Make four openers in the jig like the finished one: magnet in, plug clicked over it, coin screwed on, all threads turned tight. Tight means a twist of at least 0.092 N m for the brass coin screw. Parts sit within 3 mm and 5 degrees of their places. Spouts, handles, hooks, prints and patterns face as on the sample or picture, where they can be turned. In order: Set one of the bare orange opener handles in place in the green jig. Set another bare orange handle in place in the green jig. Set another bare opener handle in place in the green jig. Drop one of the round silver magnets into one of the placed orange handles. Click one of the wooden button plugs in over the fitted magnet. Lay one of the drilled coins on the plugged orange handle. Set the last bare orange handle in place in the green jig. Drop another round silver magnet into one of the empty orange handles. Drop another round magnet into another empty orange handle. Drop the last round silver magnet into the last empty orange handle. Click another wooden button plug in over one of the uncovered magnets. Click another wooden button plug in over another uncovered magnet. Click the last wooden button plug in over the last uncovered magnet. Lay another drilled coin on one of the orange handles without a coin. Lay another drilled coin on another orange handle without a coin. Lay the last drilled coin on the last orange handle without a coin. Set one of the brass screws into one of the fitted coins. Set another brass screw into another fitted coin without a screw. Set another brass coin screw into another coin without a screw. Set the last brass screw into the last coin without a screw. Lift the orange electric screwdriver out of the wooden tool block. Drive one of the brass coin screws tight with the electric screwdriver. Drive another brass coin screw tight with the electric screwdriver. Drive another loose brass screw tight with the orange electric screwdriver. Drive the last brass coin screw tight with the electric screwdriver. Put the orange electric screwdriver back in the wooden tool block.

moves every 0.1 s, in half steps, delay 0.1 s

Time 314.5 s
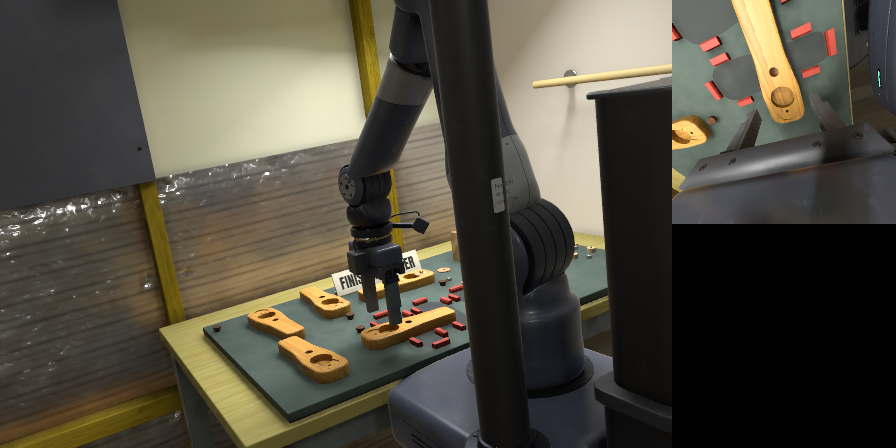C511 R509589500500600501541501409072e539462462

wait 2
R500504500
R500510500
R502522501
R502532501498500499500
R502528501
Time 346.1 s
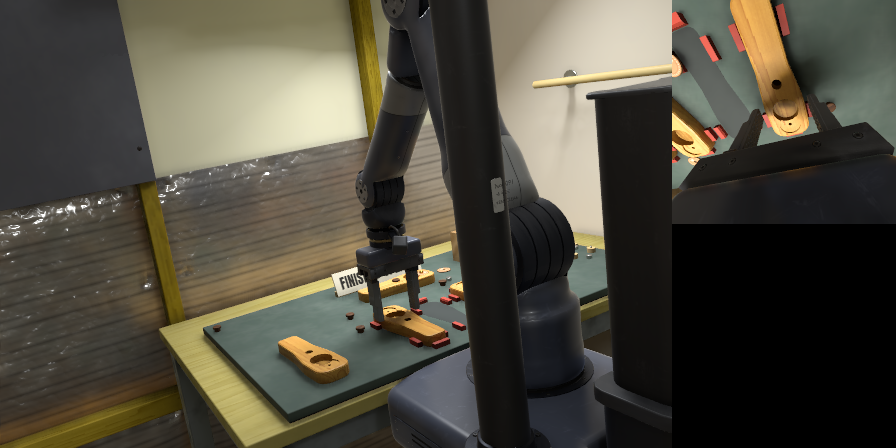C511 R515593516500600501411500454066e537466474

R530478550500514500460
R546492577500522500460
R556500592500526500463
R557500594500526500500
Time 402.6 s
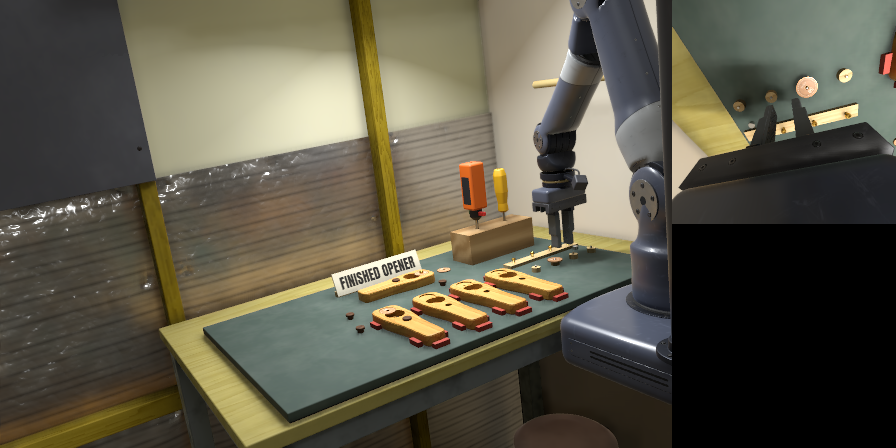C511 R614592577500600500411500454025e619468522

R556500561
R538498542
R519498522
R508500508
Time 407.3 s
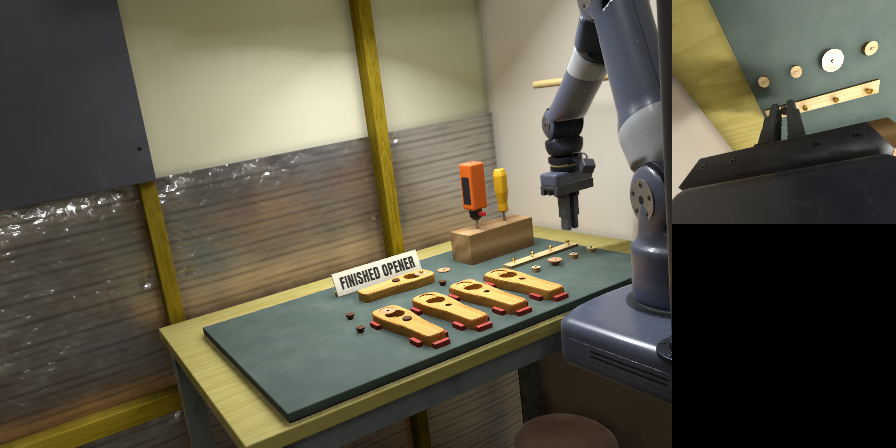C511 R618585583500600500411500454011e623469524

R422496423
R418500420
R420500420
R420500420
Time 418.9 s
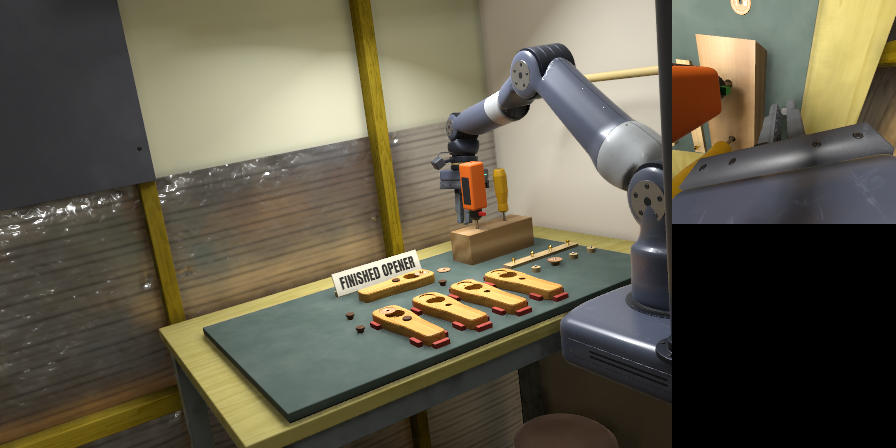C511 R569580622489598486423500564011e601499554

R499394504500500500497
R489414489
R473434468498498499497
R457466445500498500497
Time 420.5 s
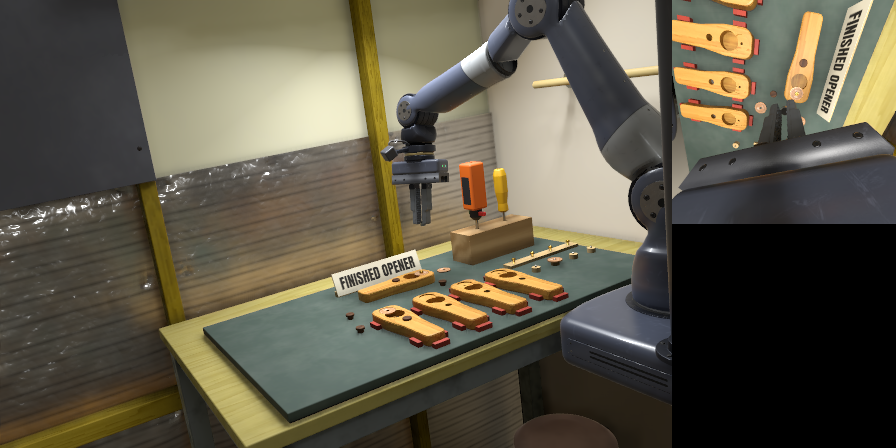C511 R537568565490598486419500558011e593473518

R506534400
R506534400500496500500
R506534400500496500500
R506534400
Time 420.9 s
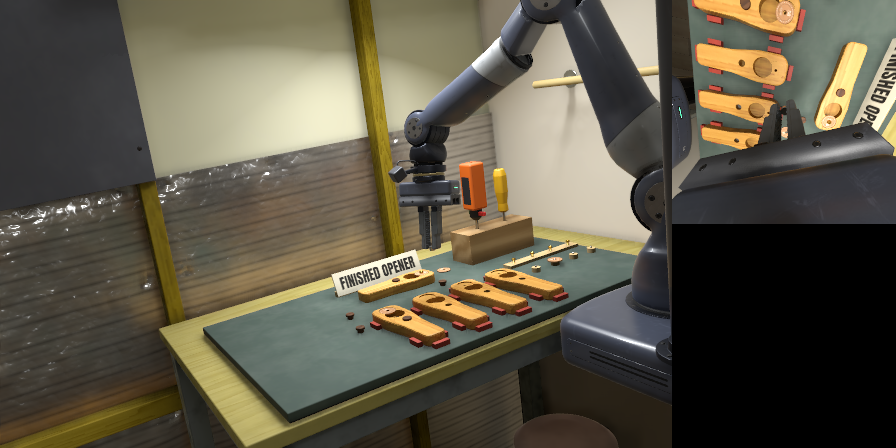C511 R538576543490598485417500556011e595468509

R506534402498498499500
R507528413498496499500
R506524425
R504516454
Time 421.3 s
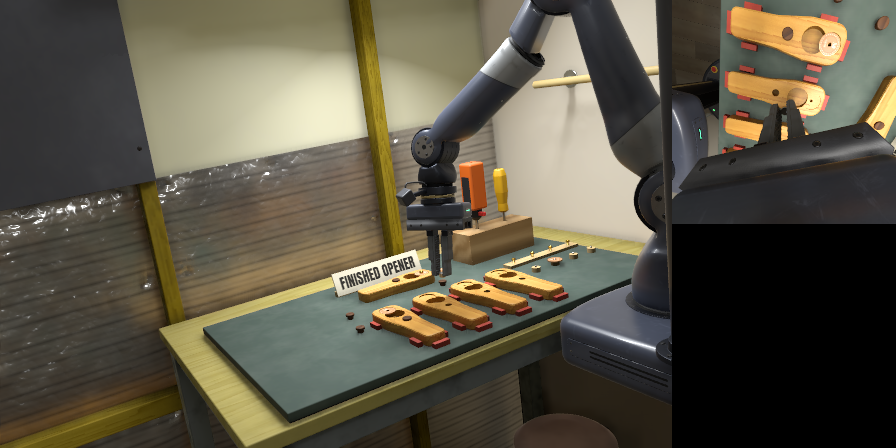C511 R538583522491598485416501554011e595466501

R501506480
R501500496
hold
hold
hold
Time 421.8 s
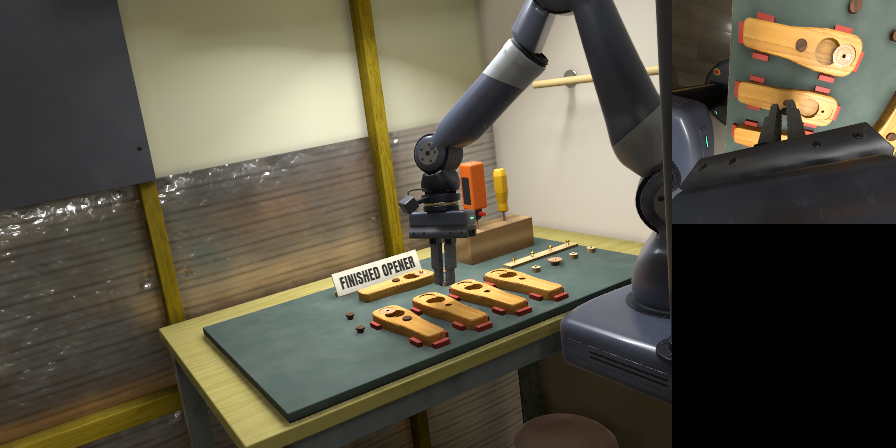C511 R538584518491598484416501554011e595466499

hold
R504500501
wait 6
R502504501
R501512502
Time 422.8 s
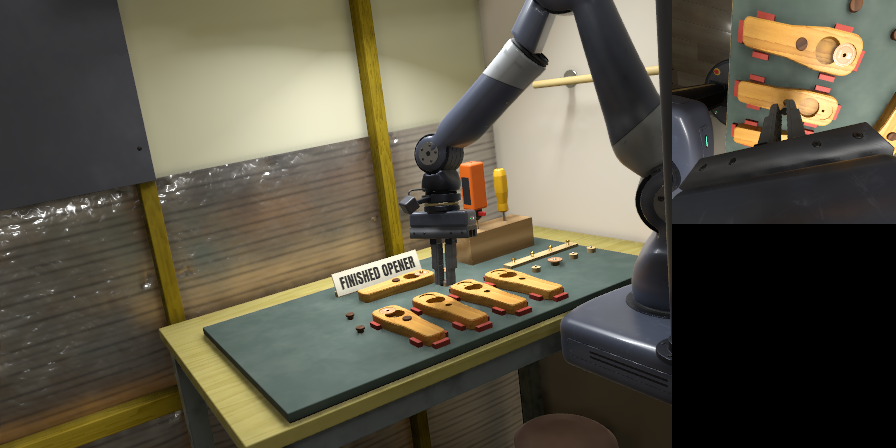C511 R538584518491598484416501554011e595466499

R499526502
R500534500
R502532501501498502500
R502522501
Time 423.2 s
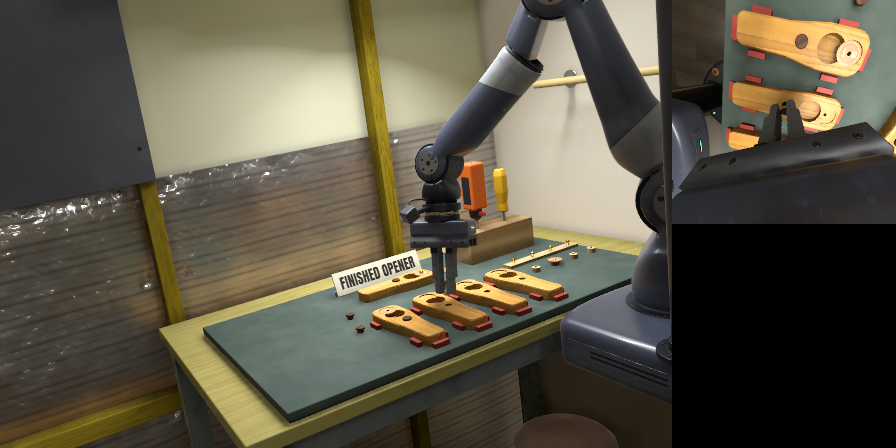C511 R538590518491598484416501554011e591468501

R502514501500500500500
R502508501
R502504501
R502502501
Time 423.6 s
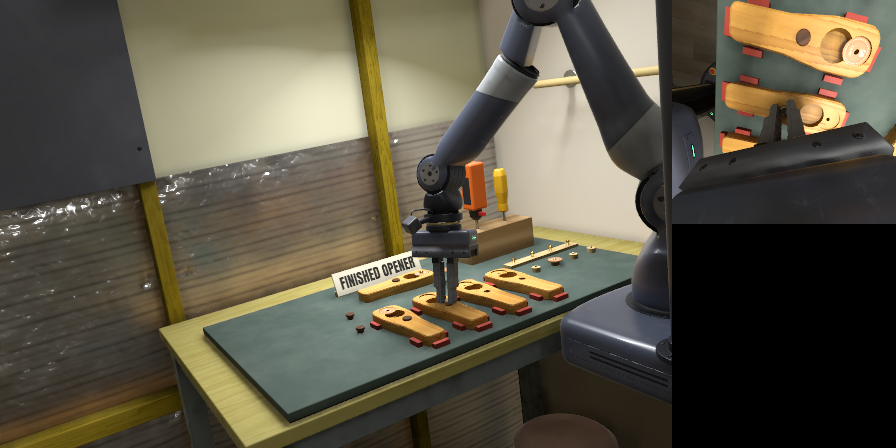C511 R538594518490598484415500553011e589469502

hold
hold
hold
R502498501500500500510
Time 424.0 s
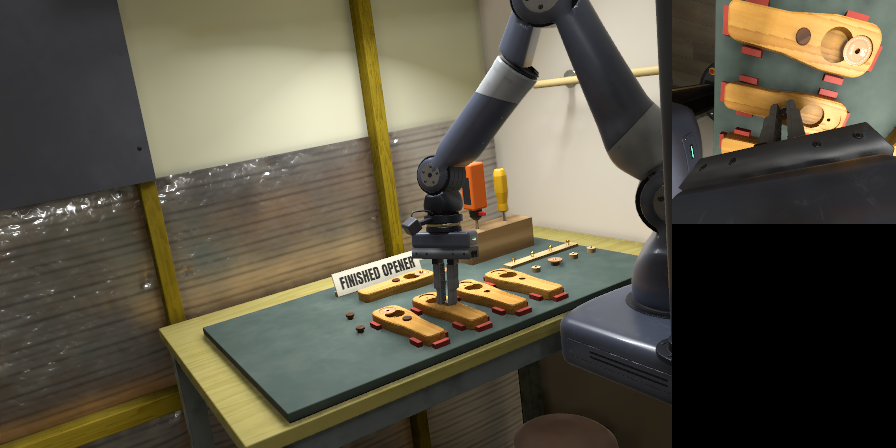C511 R538594518490598484415500553011e588470503

R502498501500500500508
hold
hold
hold
hold
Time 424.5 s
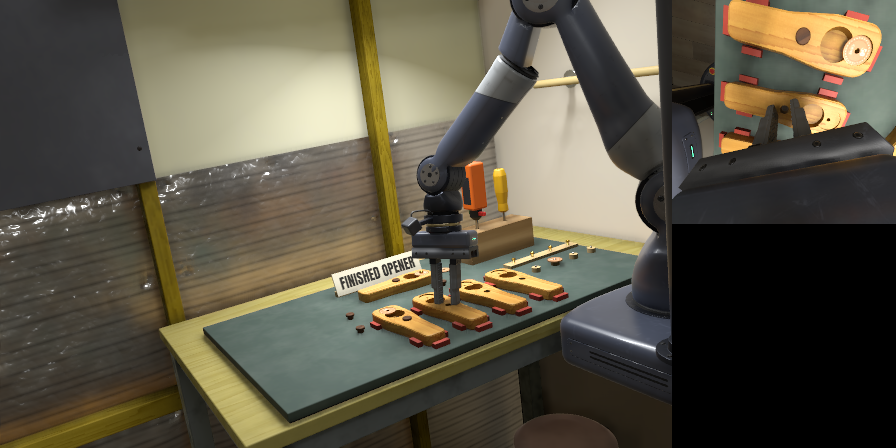C511 R538594518490598484415500553021e588470503

hold
hold
hold
R494490498500502500500
R484482498502504499511
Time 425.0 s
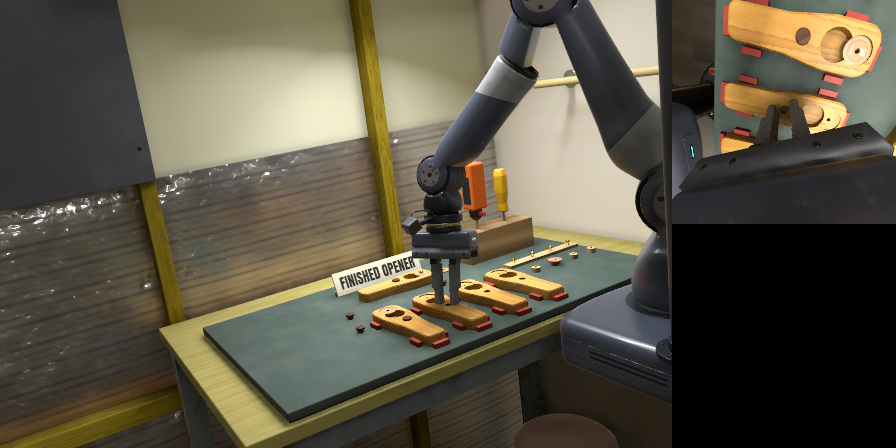C511 R538594518491598484416500554019e588470503

R460484495505508497500
R438492493507512496500
R420498491508514494500
R411500490510516492500
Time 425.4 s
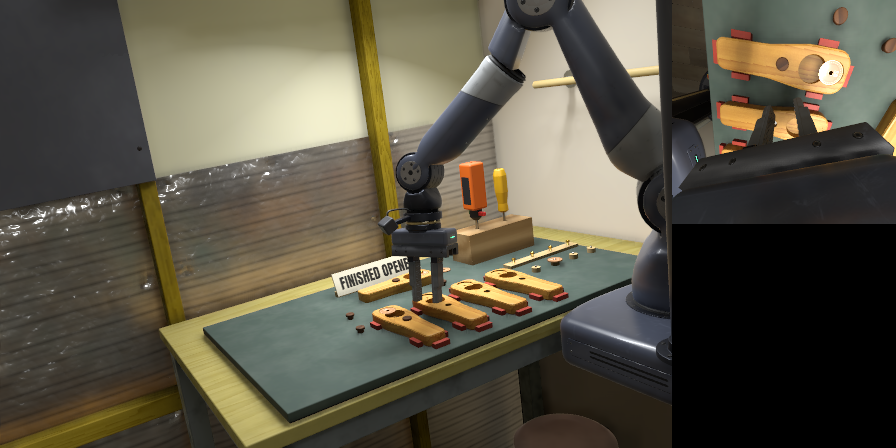C511 R527591518492599489420500560030e585471501

R409500490510516492500
R412498489510516494500
R418498490510516494500
R429498493508514494500
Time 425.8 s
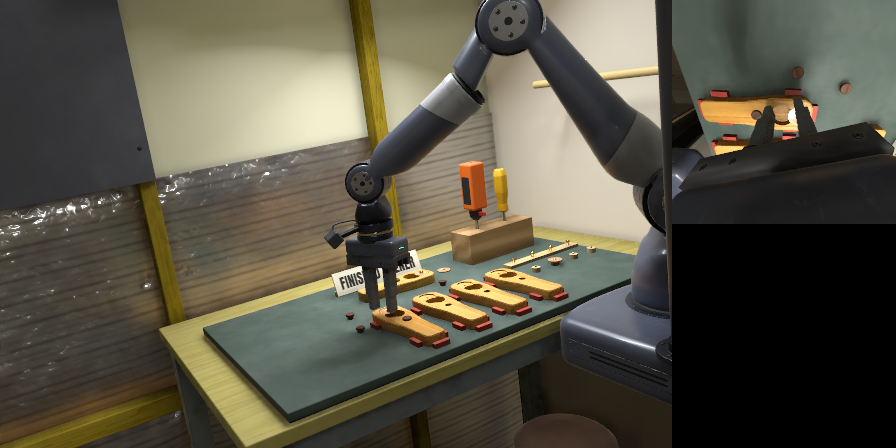C511 R507591516498600497428500569030e572478499

R452500495505508497500
R476500498502504499500
R492498500
hold
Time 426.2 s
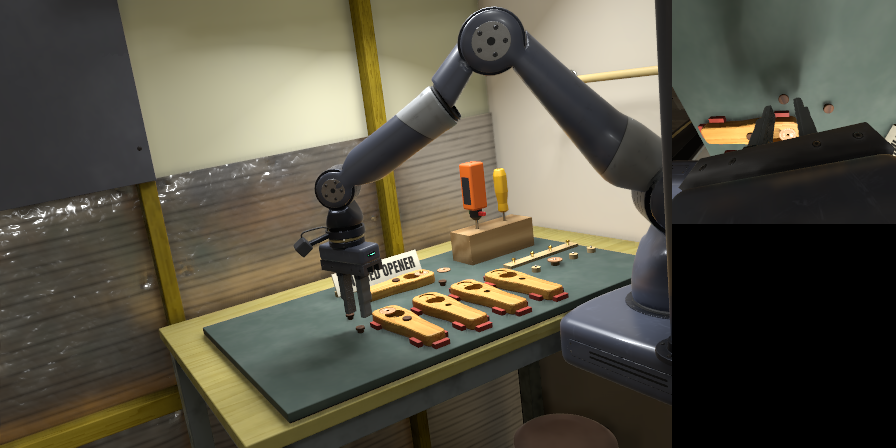C511 R497591515501600501432500573030e564484497

hold
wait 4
R502506499
R502514499
R502522499
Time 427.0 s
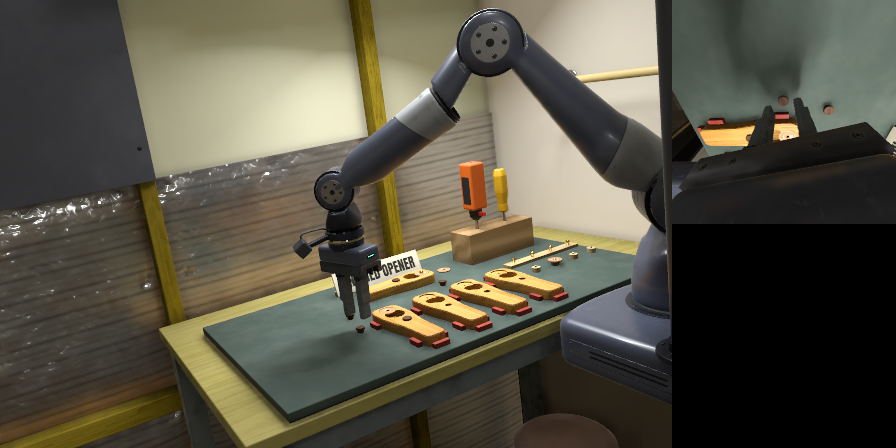C511 R497592515501600501432500573030e564485498

R502526501
R502520501
R502510501
R504504499
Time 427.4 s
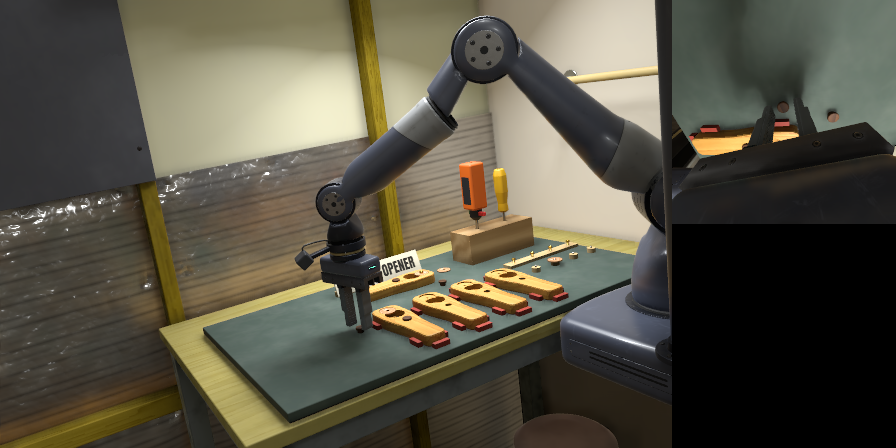C511 R497597515501600501432500573030e562487498

R504504499
hold
hold
hold
R500498500499500502481
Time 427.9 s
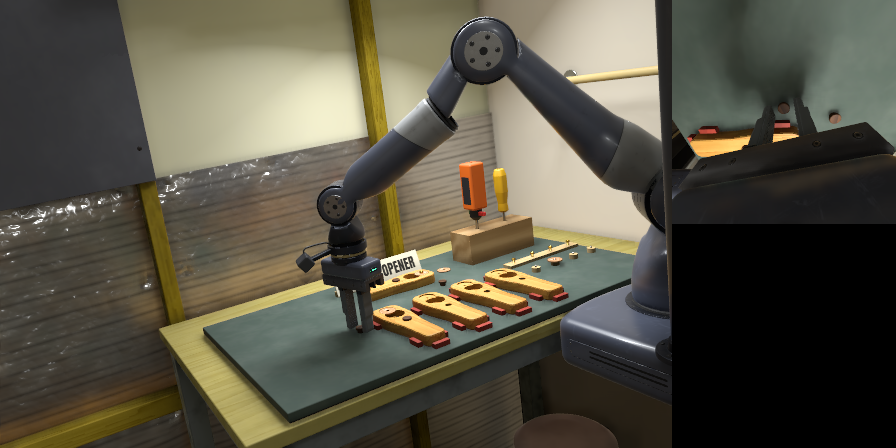C511 R497598515501600501432500573030e561487498

hold
R502498501
hold
hold
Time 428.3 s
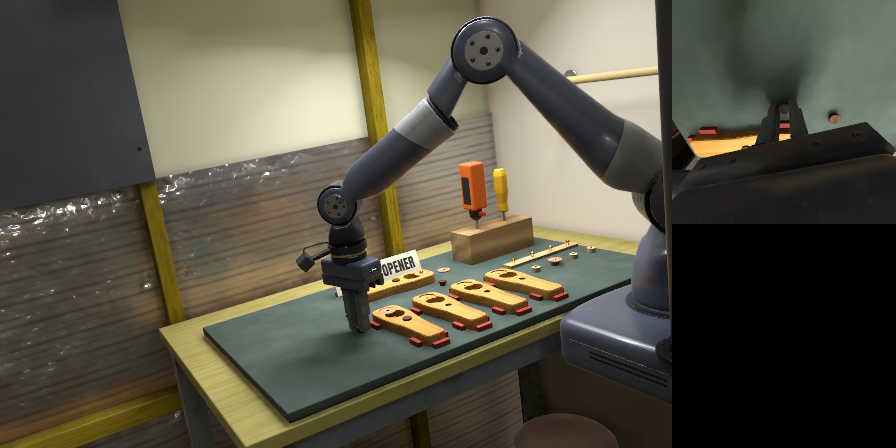C511 R497598515500600501432500573015e561487498

hold
R502498501502500501495
R502498501502500501504
R502498499
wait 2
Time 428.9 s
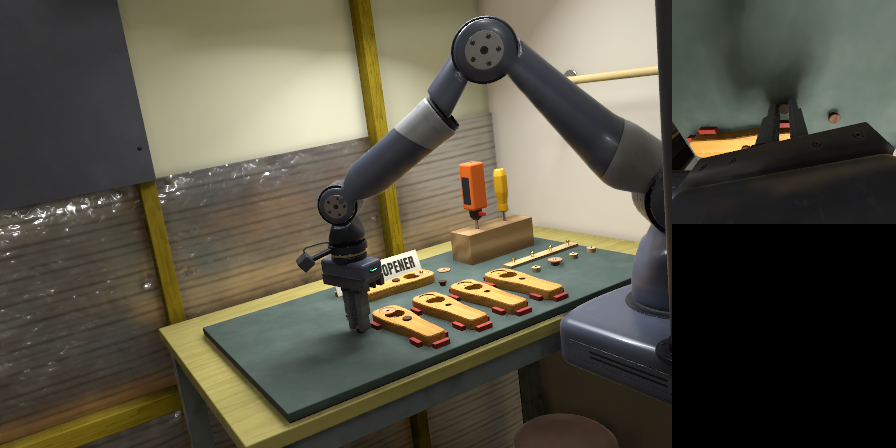C511 R497598515500600501432499573015e562487498

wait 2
R504488501
R510472501
R532444505
R558426507
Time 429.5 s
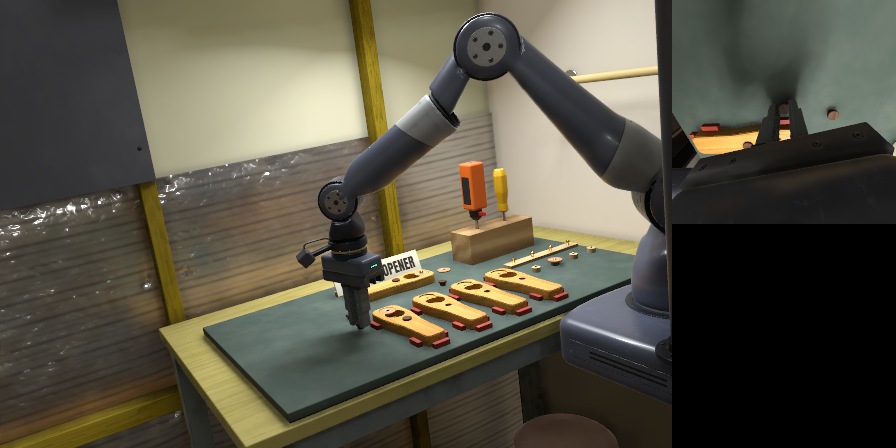C511 R498595515500600501432499573015e563485498

R584438510
R601462511
R610482513
R606494514
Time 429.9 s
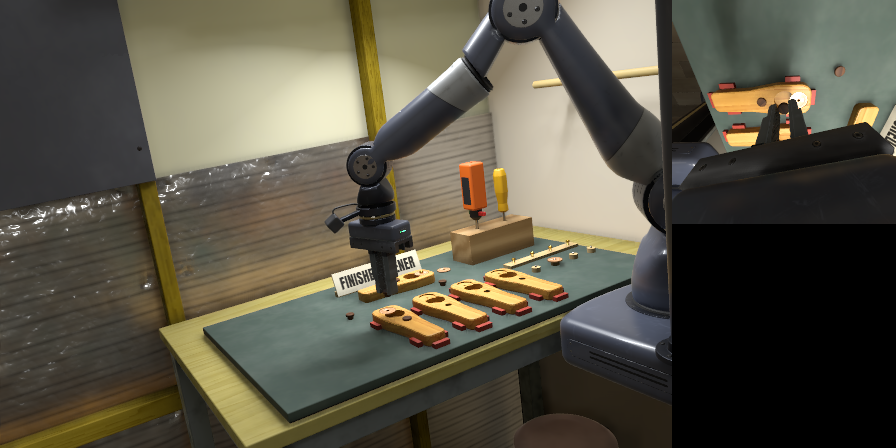C511 R515583517499600501432498573015e579473496

R596500512
R582502510
R552510506
R526514505
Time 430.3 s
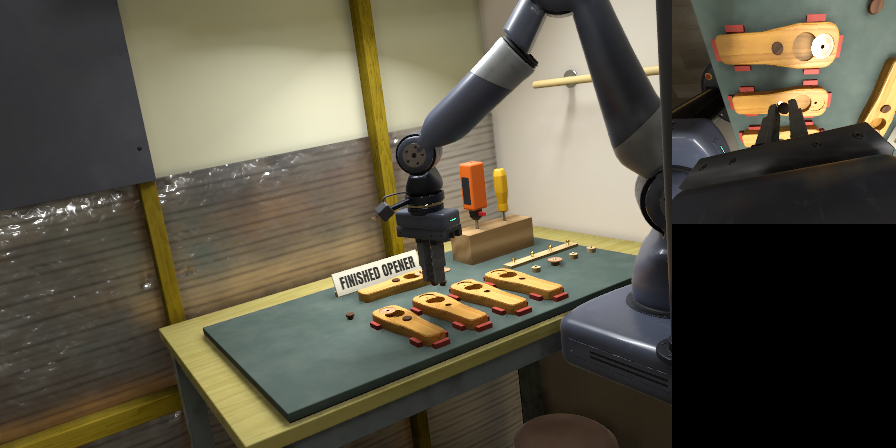C511 R536582519499600501432499573015e593466495

R508510502
hold
hold
hold
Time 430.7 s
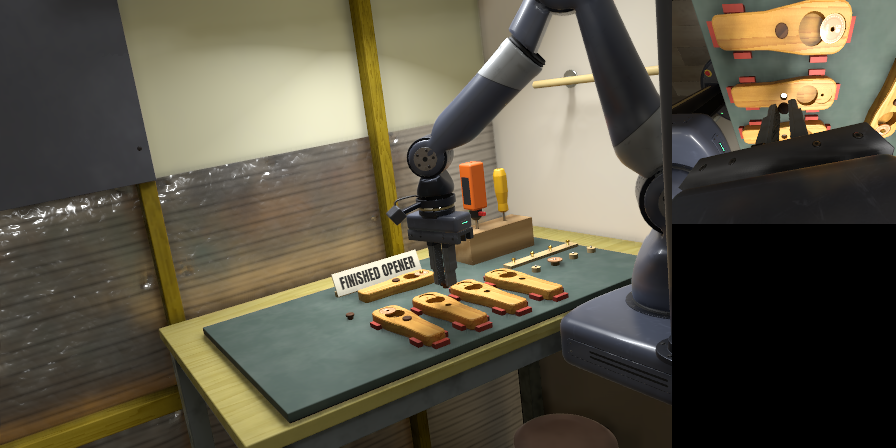C511 R539585519500600501432499573015e593466496

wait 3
R502506501
R502516501
R502528501
R502536501
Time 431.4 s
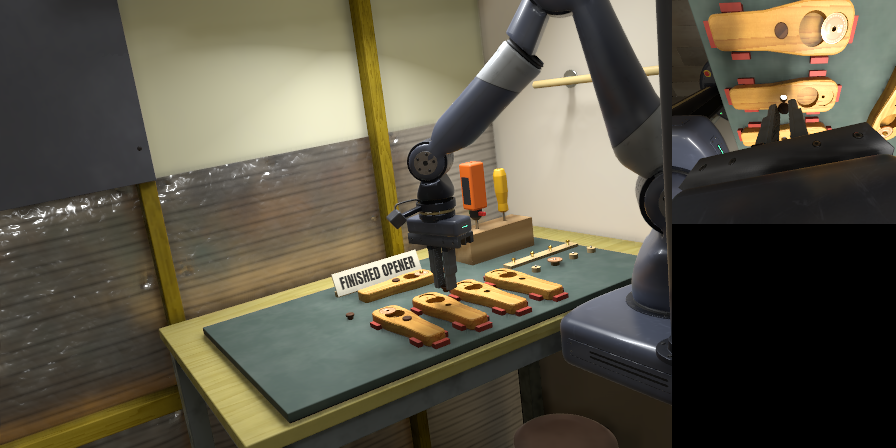C511 R539587519500600501432499573015e592467496

R502530501
R502518499499500502490
R502510499
R502508501
